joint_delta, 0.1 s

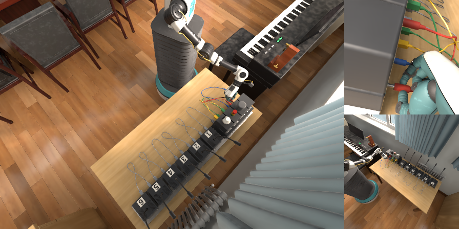R joints 51 0 35 -43 -87 131, 619 -363 36, 34 -20 -92, -49 -87 1, 2, tips 12 34 106, 18 57 109, 6 45 63, -10 43 56, -22 42 51. Torso joints 325. Base. Camera 453 -1048 1199, -16 31 -94, 89 45 0

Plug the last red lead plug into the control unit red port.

R499498499497500501509t501493500i500506499m500500503r500499502l500499502 B500500500
